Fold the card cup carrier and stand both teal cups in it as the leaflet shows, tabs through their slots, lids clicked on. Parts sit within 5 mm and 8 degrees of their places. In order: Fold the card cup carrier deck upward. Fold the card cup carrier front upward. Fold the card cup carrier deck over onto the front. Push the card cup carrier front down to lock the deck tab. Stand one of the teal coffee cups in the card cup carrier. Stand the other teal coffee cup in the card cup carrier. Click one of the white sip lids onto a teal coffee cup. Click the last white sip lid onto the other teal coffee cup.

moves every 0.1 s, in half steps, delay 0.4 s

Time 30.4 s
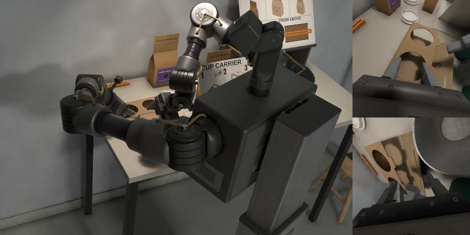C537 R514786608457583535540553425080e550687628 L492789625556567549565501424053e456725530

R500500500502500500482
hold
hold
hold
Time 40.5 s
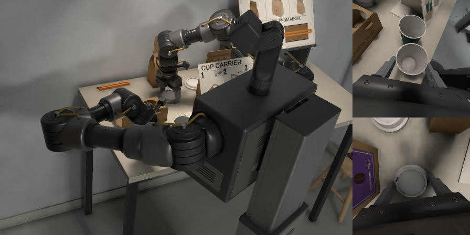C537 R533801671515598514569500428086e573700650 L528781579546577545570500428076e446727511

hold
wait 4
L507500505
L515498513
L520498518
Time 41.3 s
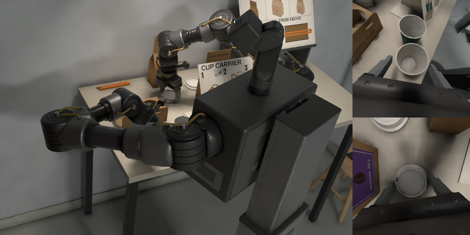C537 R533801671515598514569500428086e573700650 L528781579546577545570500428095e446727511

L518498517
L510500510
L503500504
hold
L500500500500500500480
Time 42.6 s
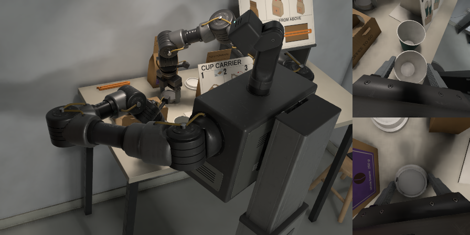C537 R533801671515598514569500428086e573700650 L531781583546577545570500428078e449727517

L495464505500494500500
L481438518500484500500
L466424533500474500500
L445414554500466500500
L428414569500460500500
Re500500502 L416428582500456500500e503424516
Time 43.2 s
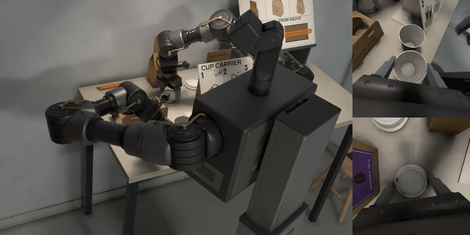C537 R533801671515598514569500428086e573700650 L530775584544577547573500432078e448722518

L416448588500458500500
L430480581500466500500
L451506563500474500500
L475518538500486502500
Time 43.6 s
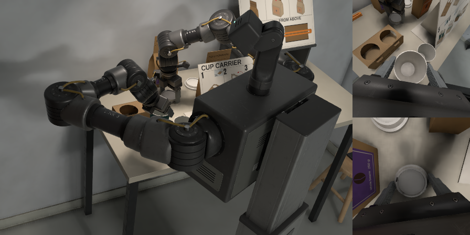C537 R533801671515598514569500428086e573700650 L516758598530576557589500454078e447706521

L491516518
L501510506
hold
hold
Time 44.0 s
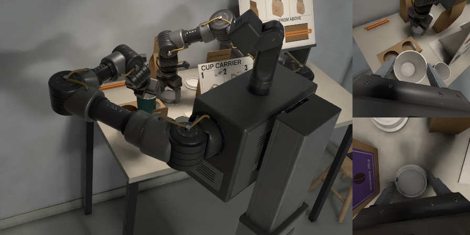C537 R533801671515598514569500428086e573700650 L506757611519577561596500472078e450704525

hold
L510500531
L520502567
L530504600
L532510608
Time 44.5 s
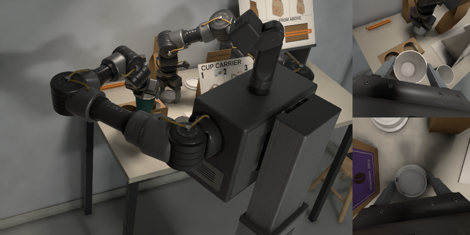C537 R533801671515598514569500428086e573700650 L506758612518577562596500472078e450705526

L528526588
L518542560
L508560529
L502570510
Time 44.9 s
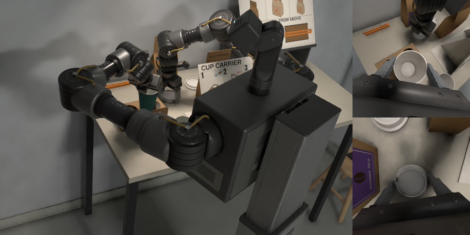C537 R533801671515598514569500428086e573700650 L510759626518577561596500471078e459705539

L498568500
L498560498
L500544498
L502528498
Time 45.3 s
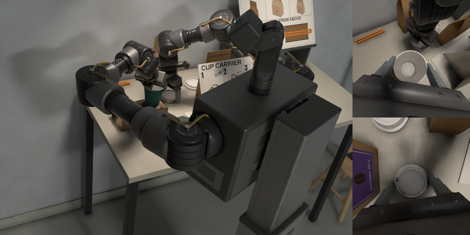C537 R533801671515598514569500428086e573700650 L513768637518577561596500471078e465713544

L500514500
L500508500500500500522
L500504500
hold
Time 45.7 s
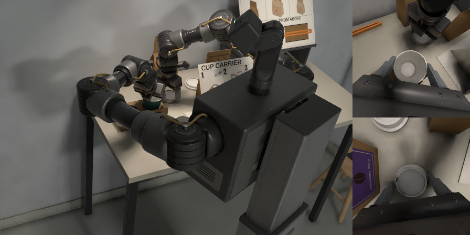C537 R533801671515598514569500428086e573700650 L513779637518577562596500472078e466719544

hold
hold
hold
hold
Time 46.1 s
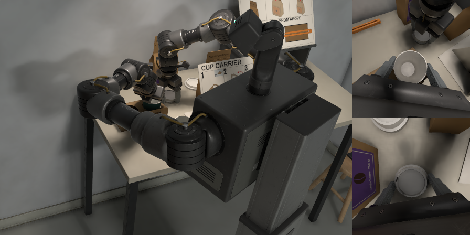C537 R533801671515598514569500428086e573700650 L513781637518577562596500472087e466720544

hold
R500488500500494500500 L500490498
R498478500500486500500 L499476496
R496468499500472502500 L498454490
R495466497500458500500 L499438484
R493458497500444500500e525468511 L510432469500504500500
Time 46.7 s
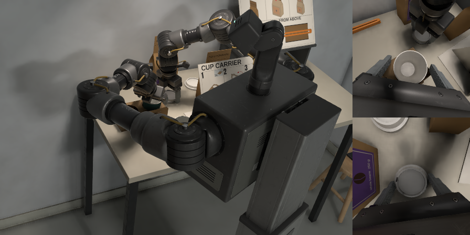C537 R533800671515598514570500429086e573700650 L513780637518577562596500472100e466720544

R491454494500436500500 L526438454500508500500
R488452490500434500500 L543448428500512500500
R485454487500432500500 L559458409500516500500e477466476
R482456483500432500500e528470509 L569474395500518500500
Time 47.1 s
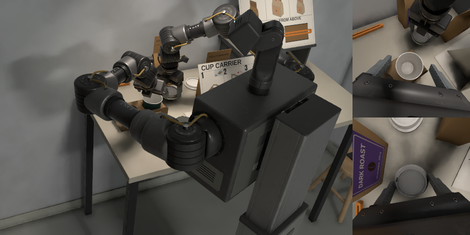C537 R532792671509598519590500456086e576693652 L514768632519576562595500470100e463713542

R482456481500432500500e526478509 L572488392498520500500
R482458481500434500500e521472504 L573508396498520498500
R480458482498432500500e518464500 L574524402498518498500
R480458482498432500500e518462498 L561542427498516500500
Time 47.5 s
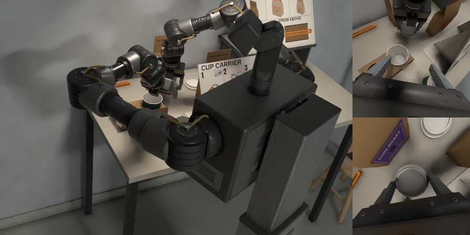C537 R529784669501598521600500498086e581685653 L524760616524576560592501461100e458706538

R480458482500434500500 L543548459500512500500
R487466484500444500500 L524542485
R490472490500458500500 L509526496
R493482493500474500500
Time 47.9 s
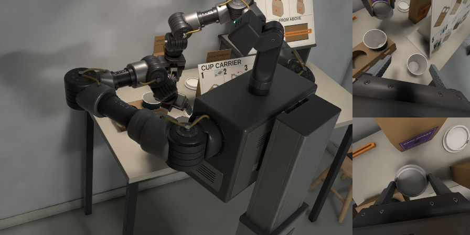C537 R525775665491598518590500544086e586679653 L538764597531576556587501451100e458709537

R497490495500486500500
L500500500
hold
hold
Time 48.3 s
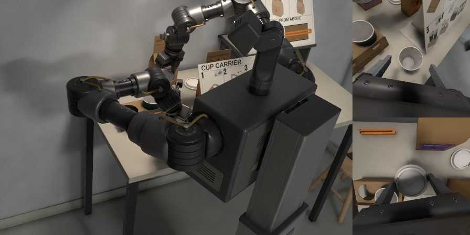C537 R522769662486598515571500570086e588674653 L541770595533576555586500448100e459715538

hold
L506512511
L513524522
L518538529
L518544529
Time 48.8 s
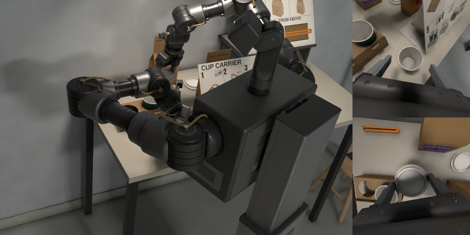C537 R522769662485598515570500572086e588674653 L541770595533576555586500448100e459715538

L515538524
L509526515
L505514507
L502508502
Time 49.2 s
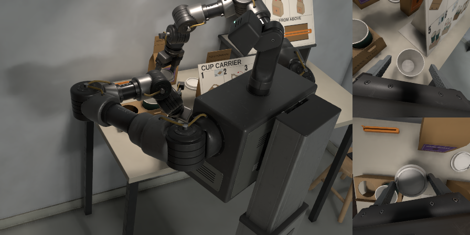C537 R522769662485598515570500572086e588674653 L544778601533577555586500448100e463722540

hold
hold
hold
L500500500500500500476
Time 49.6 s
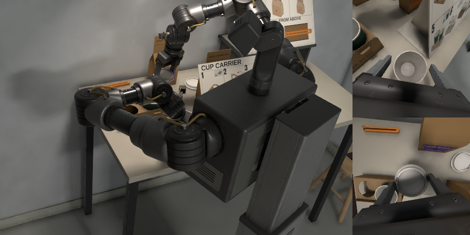C537 R522769662485598515570500572086e588674653 L545781603533576555586500448100e464726541

hold
hold
hold
hold
hold
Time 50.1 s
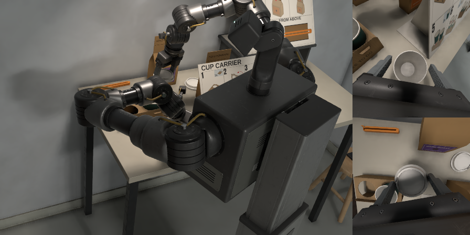C537 R522769662485598515570500572086e588674653 L545781603533576555586500448079e464726541

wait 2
L496484499
L487466498500496500500
L467444496500488500500
L445430492500480500500
L414424489500472500500
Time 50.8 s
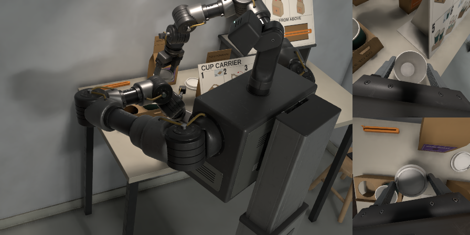C537 R522769662485598515570500572086e588674653 L545780603533576555586500448078e464725541

L391428485500468500500
L376438484500466500500
L371446485500464500500e451438428
L365458486498464500500e455450419
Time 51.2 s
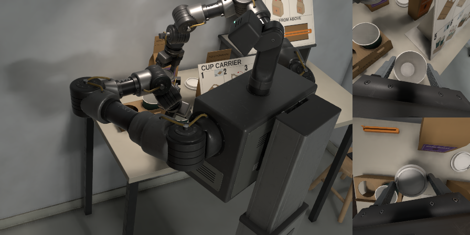C537 R522769662485598515570500572086e588674653 L534767601526576559592500460078e459712538

L369472489498468500500
L389494496500474500500
L419514504500480502500
L456520507
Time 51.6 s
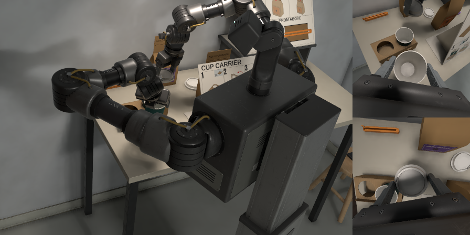C537 R522769662485598515570500572086e588674653 L508756599511576564599500483078e448700523

L483516507
L499508504
hold
hold
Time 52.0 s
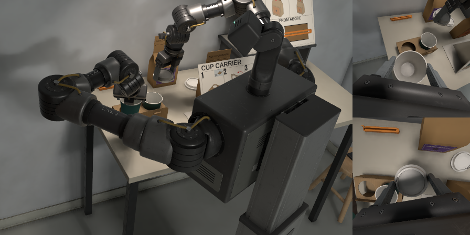C537 R522769662485598515570500572086e588674653 L490757599501577564600500498078e444701514

hold
L501500535
L502500571
R500500502 L502504602
L501510608
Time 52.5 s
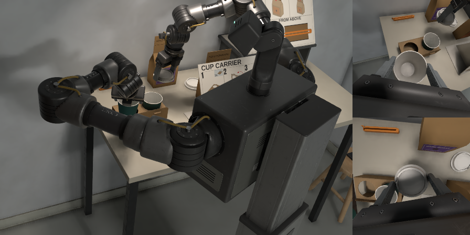C537 R522769662485598515570500572086e588674653 L490758599501576564600500498078e444702514

L502524591
L500540563
L500558529
L500570508
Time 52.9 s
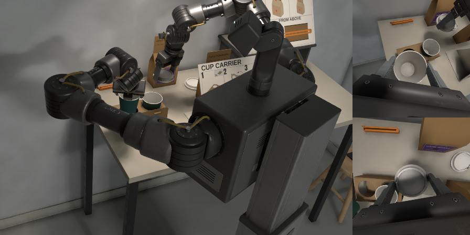C537 R522769662485598515570500572086e588674653 L490759614501577564600500498078e450704526

L500570500e501546494
L500558500e501536494
L500542500e501526496
L500530498
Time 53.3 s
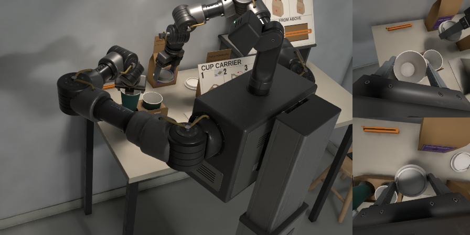C537 R522769662485598515570500572086e588674653 L491768626501577564600500498078e454712531

L500516498
L500508500500500500522
hold
hold
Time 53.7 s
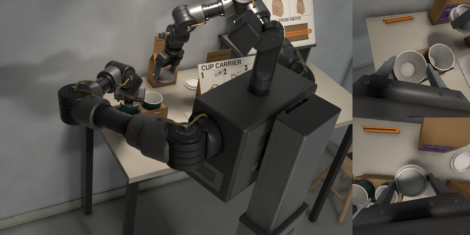C537 R522769662485598515570500572086e588674653 L491780626501577564600501498078e454718530

hold
hold
hold
R501486496500496500500 L499488496
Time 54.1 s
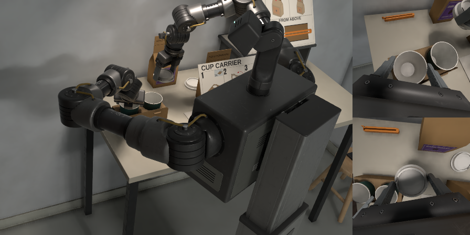C537 R522769662485598515570500572086e588674653 L491781625501577564600500498095e454719530

R502472489500490500500 L499474494
R506464476500476500500 L500454490
R511466463500460500500 L501442484500498498460
R512468449500446500500 L494442469502496500460
R512474438498438500500e524468495 L486452452504494499460
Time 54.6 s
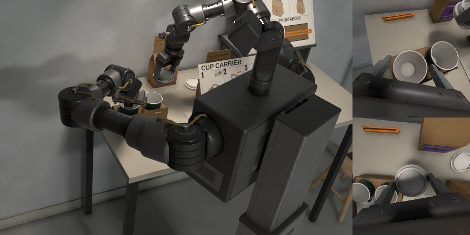C537 R522767662485598514568500573086e589672653 L491780625501577564600501498100e454718530

R508480429498432500500e515472493 L475456425506490501460
R502486426500432498500e505480493 L466458403506486501460
R488492429500434498500e488492492 L460460394506484501468
R473498434500434500500e471496487 L459466394506484501500
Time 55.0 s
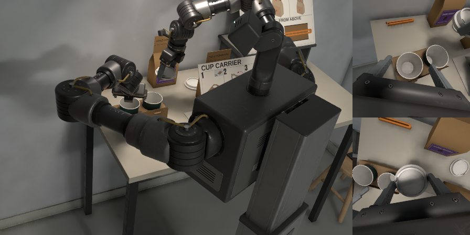C537 R524760654481598510544500590086e594666652 L490769621500576565600500499083e450711526

R456508452498434500500e456502482 L464478409506486499500
R441514471498432500500 L470490433504490499500
R436520488500432500500 L478502464
R434524499500432500500 L487510488500498500500
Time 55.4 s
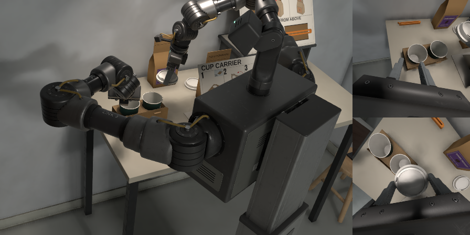C537 R523758639480598500497500600086e592664650 L483760601493573568600501509030e442705509

R438526506500434500500e436536478 L496508499
R440530508500436502500e436542476 L498504500
R452532505500448502500e445542478
R466532505500462502500e456538482
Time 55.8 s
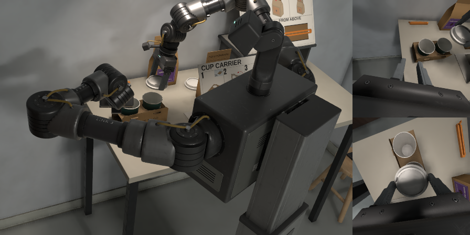C537 R512761634482598490451500587086e579666645 L477758589489571570599500515030e439706499

R480526502500478500500e476528491
R492518500
R498510500
hold
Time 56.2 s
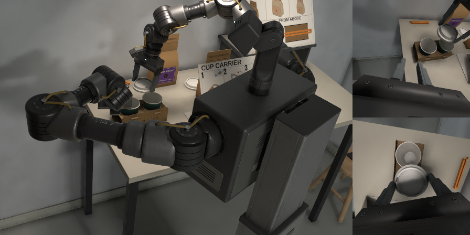C537 R500767635488598483420501560086e568675641 L476759589489571570599500515030e439706498

hold
hold
hold
hold
